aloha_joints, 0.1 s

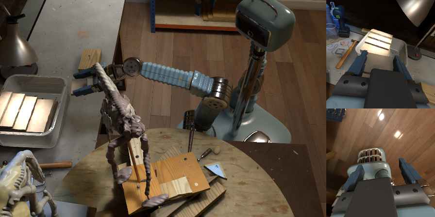R joints -21 10 3 67 -20 110 19, 425 -203 917, 0 0 -100, 0 -100 0, 94. L joints 39 -28 9 103 -55 31 47, 342 582 997, 55 78 -31, 82 -57 3, 70. Torso joints 237. Camera -478 920 1933, 44 -42 -79, -67 -74 2
[0.684, -0.496, 0.155, 1.793, -0.968, 0.546, 0.821, 0.74, -0.373, 0.176, 0.050, 1.175, -0.349, 1.921, 0.324, 1.00, 0.237]

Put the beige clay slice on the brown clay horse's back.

[0.705, -0.527, 0.298, 1.700, -0.936, 0.783, 0.827, 0.73, -0.373, 0.175, 0.050, 1.176, -0.348, 1.920, 0.324, 1.00, 0.237]
